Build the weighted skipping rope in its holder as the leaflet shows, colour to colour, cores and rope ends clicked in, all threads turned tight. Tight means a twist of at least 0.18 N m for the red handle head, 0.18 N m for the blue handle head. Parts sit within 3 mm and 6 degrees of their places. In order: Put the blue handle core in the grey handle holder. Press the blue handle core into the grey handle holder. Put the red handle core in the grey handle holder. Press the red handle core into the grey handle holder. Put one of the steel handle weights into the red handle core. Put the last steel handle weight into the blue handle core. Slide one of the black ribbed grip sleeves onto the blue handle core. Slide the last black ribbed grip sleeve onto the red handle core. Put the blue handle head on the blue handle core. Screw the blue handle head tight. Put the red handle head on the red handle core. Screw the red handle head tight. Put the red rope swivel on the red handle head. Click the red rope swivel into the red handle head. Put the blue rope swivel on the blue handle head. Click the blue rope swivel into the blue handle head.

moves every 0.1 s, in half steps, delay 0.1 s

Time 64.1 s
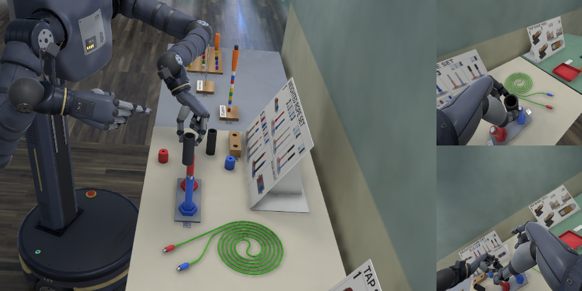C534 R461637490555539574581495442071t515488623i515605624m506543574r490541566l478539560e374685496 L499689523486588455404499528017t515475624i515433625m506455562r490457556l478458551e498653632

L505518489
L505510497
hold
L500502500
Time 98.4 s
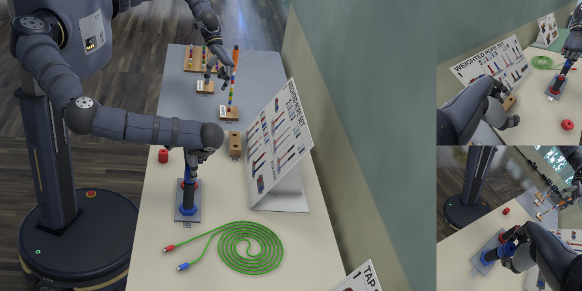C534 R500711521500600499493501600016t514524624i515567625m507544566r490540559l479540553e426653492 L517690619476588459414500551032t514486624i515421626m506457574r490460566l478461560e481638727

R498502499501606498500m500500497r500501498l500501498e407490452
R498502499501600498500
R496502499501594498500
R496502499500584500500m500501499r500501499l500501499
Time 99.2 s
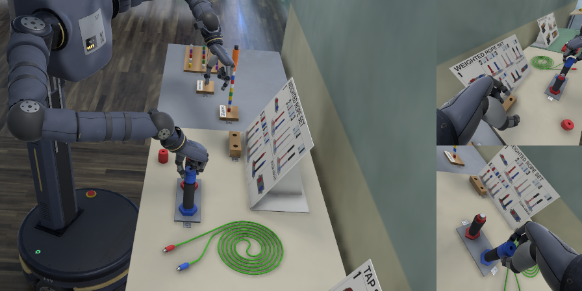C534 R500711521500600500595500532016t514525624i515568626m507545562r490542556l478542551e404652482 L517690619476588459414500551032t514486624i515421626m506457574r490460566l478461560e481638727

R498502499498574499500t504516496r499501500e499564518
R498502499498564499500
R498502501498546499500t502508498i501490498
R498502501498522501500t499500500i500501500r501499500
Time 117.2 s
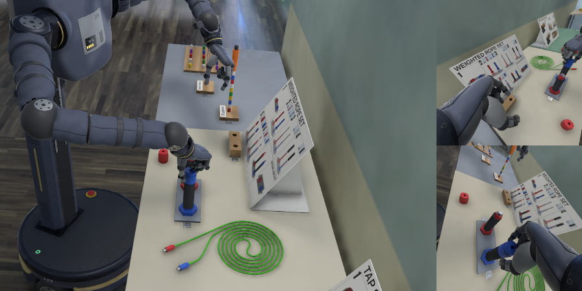C534 R500712521500600500535500594026t515518624i514576626m507543574r490540566l478539559e418650487 L517690619476588459414500551032t514486624i515421626m506457574r490460566l478461560e481638727

R500498500500394500500
R500498500500392500500
R500500500500392500500e591494568
R500500500498392501500
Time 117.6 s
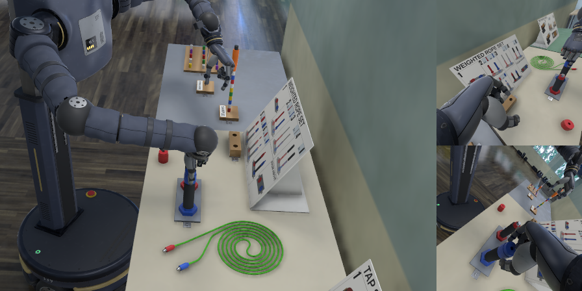C534 R500712521501600501468499595027t515518624i514576626m507543574r490540566l478539559e437651499 L517689619476588459414501551032t514486624i515421626m506457574r490460566l478461560e481638727

R500498500496392501500
R500500500498394501500t500504500i501495500e561484560
R501498498498404501500i501494500
R499500496496418501500t500504500i500494500
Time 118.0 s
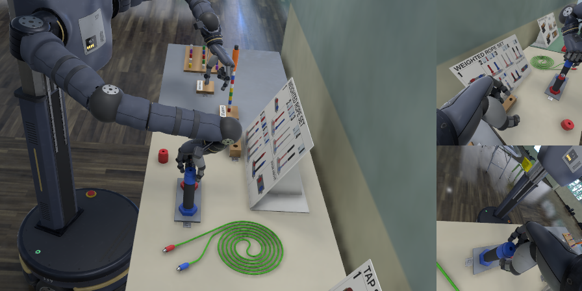C534 R500712521500600502411499546023t515520624i515574626m507543574r490540566l479539559e449648510 L517690619476588459414500551032t514486624i515421626m506457574r490460566l478461560e481638727

R499500498498442499500t500504500i500494500
R501500498498468499500t499500500i500494500
R501500498498490499500t499498500i500494500
R500500500498508499500t500506499i501493498m500500499r500500499
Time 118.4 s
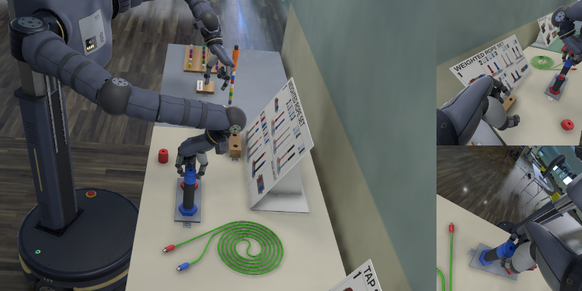C534 R500712521500600501401500511019t515522624i515568626m507543574r490540566l478539559e451647512 L517689619476588459414501551032t514486624i515421626m506457574r490460566l478461560e481638727

R500500500500534500500t501514497i502486495m500500497r500500497l501501498
R501500498500560500500t502520495i503481493e489506487
R501500498500584500500m500500497r500500497l501500497
R501500498500600500500m500500497r500500497l500500498
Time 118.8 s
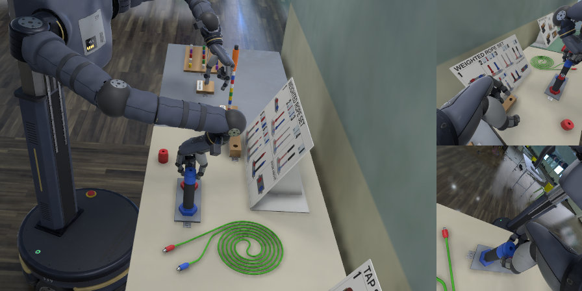C534 R500712521500600500409500541016t514524624i515567625m507543571r490540564l479540557e448648509 L517690619476588459414500551032t514486624i515421626m506457574r490460566l478461560e481638727

R499500498500608500500t503517496m500500497r500500497l500500498e441510441
R499500498500610500500i502482495m500500497r500500497l500500498
R499500498500610500500
R499500498501610498500m500500497r500501497l500501498e405502431
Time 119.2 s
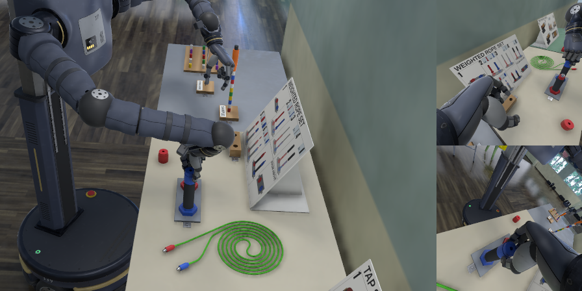C534 R500712521499600499464500593016t514524624i515567625m507544567r490540560l479540554e434651496 L517690619476588459414500551032t514486624i515421626m506457574r490460566l478461560e481638727

R499500498501610498500
R498500499501608498500i503481494m500500497l500501498
R496500499501602498500m500501498r499501498e414486458
R496500499501596498500e432468467
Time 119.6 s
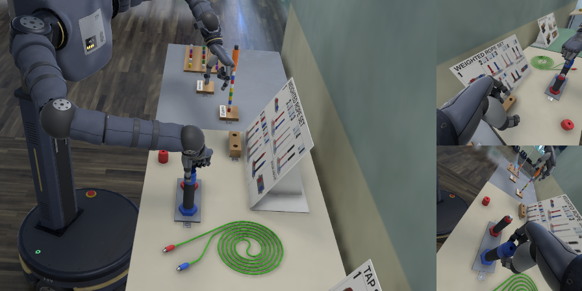C534 R500712521499600499540501591016t514524624i515567625m507544564r490541557l478541552e416649485 L517690619476588459414500551032t514486624i515421626m506457574r490460566l478461560e481638727

R497502497501586498500m500501499l500501499
R496502499501574498500
R496502499500568500500
R496502501500566500500e481492493
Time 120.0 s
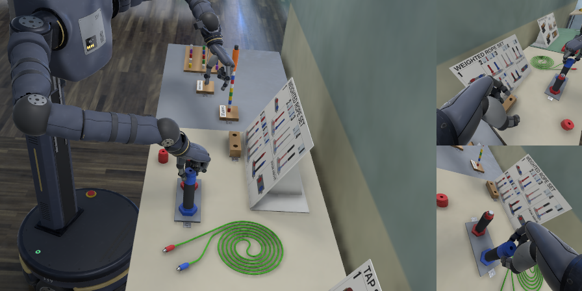C534 R500712521500600500585500553017t514524624i515568625m507545563r490542556l478542551e408643482 L517690619476588459414500551032t514486624i515421626m506457574r490460566l478461560e481638727

R496502501500568500500e482520497
R496502501500570500500e485544502
R496502501498568499500e497554510
R496500501498562499500
